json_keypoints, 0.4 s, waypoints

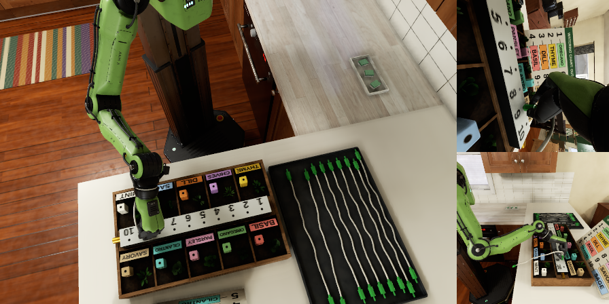R 518 -507 1045, -2 -65 -76, 100 -5 1, 0, tips 14 36 124, 16 57 126, 7 45 63, -10 43 55. Base. Camera 811 -391 1934, -35 25 -90, 62 79 -2
{"arm": {"points": [520.9, -428.5, 1135.5, 508.1, -506.2, 1044.5, 528.2, -507.3, 1044.7], "thumb": [13.9, 36.0, 123.9], "index": [15.9, 57.2, 125.6], "middle": [6.7, 45.1, 62.8], "ring": [-10.0, 42.9, 55.5]}, "base": [0.0, 0.0, 0.000]}

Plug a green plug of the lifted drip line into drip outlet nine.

{"arm": {"points": [517.3, -430.1, 1118.6, 503.0, -508.3, 1028.2, 523.0, -509.4, 1028.2], "thumb": [20.9, 65.8, 109.9], "index": [22.0, 26.7, 110.1], "middle": [6.7, 45.1, 62.6], "ring": [-9.9, 42.1, 56.0]}}
